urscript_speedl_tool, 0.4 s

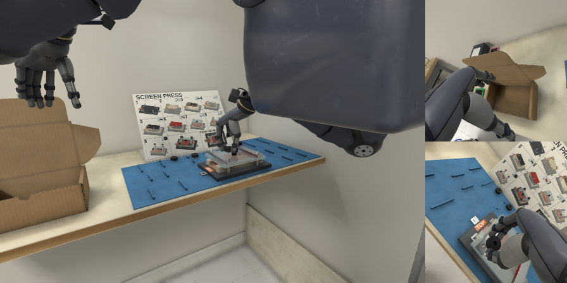R 44 200 639, 0 100 0, -75 0 67, 21, tips 15 27 124, 24 63 126, 6 65 125, -10 42 56, -22 42 51. L -341 33 475, 0 100 0, 90 0 -44, 96, tips 15 12 123, 21 -106 124, 4 -106 125, -13 -107 122, -28 -104 102. Camera 301, -1 27 96, 100 3 0

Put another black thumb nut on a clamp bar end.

speedl(in_tool([0.002, 0.000, 0.042, 0.00, 0.00, 0.00]), a=5) # right
rq_move(237) # right
set_thumb([0.000, 0.000, 0.000]) # right
set_index([0.000, 0.000, 0.000]) # right
set_middle([0.000, 0.000, 0.000]) # right
set_ring([0.000, 0.000, 0.000]) # right
set_little([0.000, 0.000, 0.000]) # right
speedl(in_tool([0.000, 0.000, 0.000, 0.00, 0.00, 0.00]), a=5) # left
rq_move(0) # left
set_thumb([0.000, 0.000, 0.000]) # left
set_index([0.000, 0.000, 0.000]) # left
set_middle([0.000, 0.000, 0.000]) # left
set_ring([0.000, 0.000, 0.000]) # left
set_little([0.000, 0.000, 0.000]) # left
